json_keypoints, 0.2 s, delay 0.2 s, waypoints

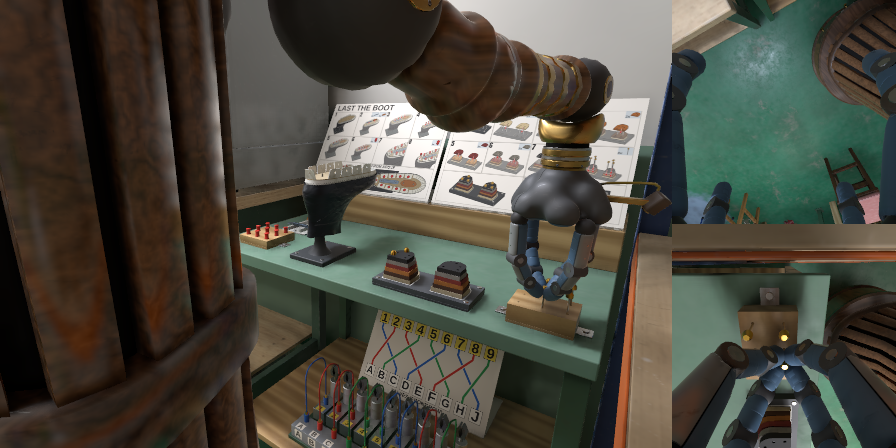R 329 -461 69, 0 0 -100, -42 91 0, 6, tips 0 -12 179, 13 0 179, 0 14 178, -13 0 179. L 348 352 277, 0 0 -100, 0 -100 0, 195, tips 0 110 179, 110 0 179, 0 -110 179, -110 0 179. Base. Camera -295 -320 321, 92 29 -27, 30 -96 0
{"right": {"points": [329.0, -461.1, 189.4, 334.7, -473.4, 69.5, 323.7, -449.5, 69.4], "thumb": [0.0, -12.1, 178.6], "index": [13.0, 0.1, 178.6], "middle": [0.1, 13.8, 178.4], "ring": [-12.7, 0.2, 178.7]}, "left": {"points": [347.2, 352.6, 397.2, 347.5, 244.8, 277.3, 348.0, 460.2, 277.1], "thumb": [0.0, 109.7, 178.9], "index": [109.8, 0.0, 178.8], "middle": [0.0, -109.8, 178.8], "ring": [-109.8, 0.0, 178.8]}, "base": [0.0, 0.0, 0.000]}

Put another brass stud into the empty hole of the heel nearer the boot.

{"right": {"points": [329.3, -460.8, 200.4, 333.7, -470.6, 80.5, 325.3, -452.4, 80.4], "thumb": [0.0, -5.1, 174.0], "index": [1.4, 0.1, 172.2], "middle": [0.1, 3.1, 171.8], "ring": [-1.2, 0.3, 172.3]}, "left": {"points": [347.8, 352.8, 397.2, 347.6, 245.3, 277.1, 347.7, 460.7, 277.3], "thumb": [0.0, 109.8, 178.8], "index": [109.9, 0.0, 178.8], "middle": [0.0, -109.9, 178.8]}, "base": [-0.1, 0.4, 0.000]}
